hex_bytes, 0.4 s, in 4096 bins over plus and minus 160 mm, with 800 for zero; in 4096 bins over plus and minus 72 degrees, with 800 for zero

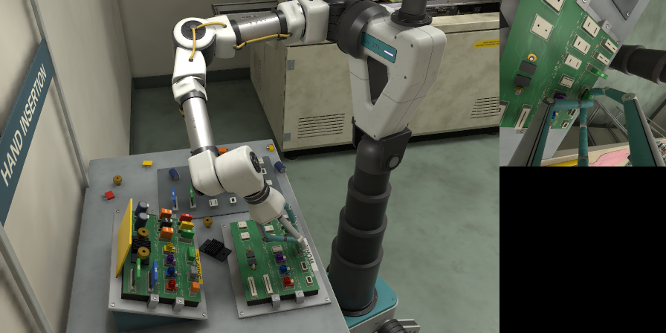R 101 838 768, 43 90 10, 88 -44 16, 29, tips 0 18 188, 19 12 200, -19 13 201. Base. Camera 892, 0 61 79, 100 1 0

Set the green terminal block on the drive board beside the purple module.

7F88157C6800800800EAB800800800800800800800800800800800800
